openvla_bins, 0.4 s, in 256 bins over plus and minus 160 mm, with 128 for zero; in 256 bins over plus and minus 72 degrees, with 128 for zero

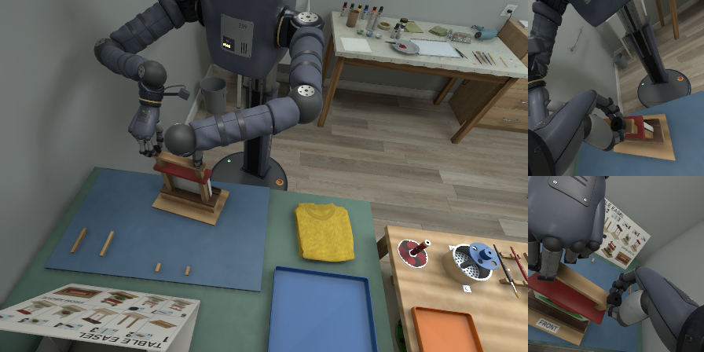R -340 -87 825, -6 60 80, -29 75 -59, 20, tips 16 30 124, 24 64 125, 6 66 125, -10 43 56, -22 42 51. L -205 -48 806, -7 60 80, 17 79 -58, 20, tips 15 -29 124, 24 -63 125, 6 -65 125, -10 -43 56, -22 -42 51. Base. Camera 922, 6 -60 -80

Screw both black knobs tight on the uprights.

128 128 128 125 146 152 13 128 123 130 128 130 129 128 129 129 128 128 128 128 128 128 128 128 128 126 146 151 15 127 130 129 128 127 128 128 127 128 128 128 128 128 128 128 128 128 128
